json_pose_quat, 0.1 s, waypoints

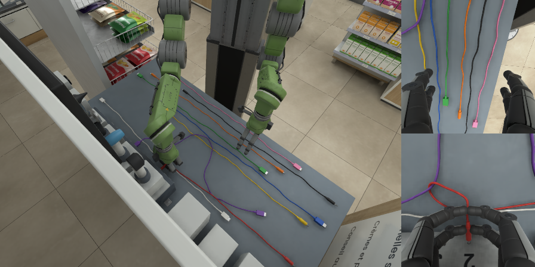R 572 -33 25, 0 0 -100, 34 94 -1, 0, tips 19 -7 131, 18 5 131, -18 10 130, -18 -10 130. L 350 239 68, 0 0 -100, -96 26 0, 126, tips 18 74 147, 18 -74 147, -18 -74 147, -18 74 147. Base. Camera 843 216 821, -48 -20 -85, -39 92 1
{"right": {"position": [0.572, -0.033, 0.025], "rotation": [0.002, -0.173, -0.985, 0.003], "gripper": 0.000, "thumb": [0.019, -0.007, 0.131], "index": [0.018, 0.005, 0.131], "middle": [-0.018, 0.010, 0.130], "ring": [-0.018, -0.010, 0.130]}, "left": {"position": [0.350, 0.239, 0.068], "rotation": [0.001, 0.607, -0.795, 0.001], "gripper": 0.126, "thumb": [0.018, 0.074, 0.147], "index": [0.018, -0.074, 0.147], "middle": [-0.018, -0.074, 0.147], "ring": [-0.018, 0.074, 0.147]}, "base": [0.000, 0.000, 0.000]}

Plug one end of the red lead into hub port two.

{"right": {"position": [0.578, -0.035, 0.025], "rotation": [0.001, -0.173, -0.985, 0.002], "thumb": [0.019, 0.013, 0.115], "index": [0.018, -0.024, 0.106], "middle": [-0.018, -0.017, 0.109], "ring": [-0.018, 0.018, 0.108]}, "left": {"rotation": [0.000, 0.601, -0.799, 0.001]}, "base": [0.001, -0.001, 0.000]}
